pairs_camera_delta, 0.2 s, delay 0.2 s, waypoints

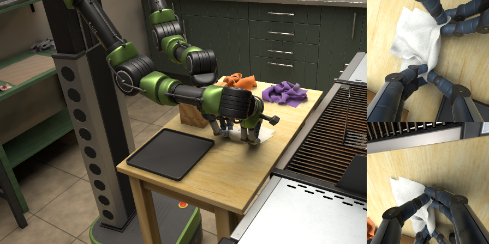R 215 48 1169, 23 65 72, -48 72 -50, 0, tips 0 -4 142, 12 2 145, -12 7 145. L 134 31 1219, 46 69 55, -32 71 -63, 0, tips 0 5 146, 12 -7 147, -12 -5 146. Base. Camera 687, -11 -85 -51

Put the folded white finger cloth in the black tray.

R: position x=-2 y=+2 z=-3 grip=+38 thumb thumb_x=+0 thumb_y=-24 thumb_z=+4 index index_x=+0 index_y=+24 index_z=+2 middle middle_x=+0 middle_y=+20 middle_z=+2 | L: position x=-2 y=+1 z=-4 rotation rx=-0.2 ry=+0.1 rz=+0.1 grip=+38 thumb thumb_x=+0 thumb_y=+23 thumb_z=-1 index index_x=+0 index_y=-20 index_z=-1 middle middle_x=+0 middle_y=-22 middle_z=+0 | base forward=+0 left=+0 turn_left=+0.0
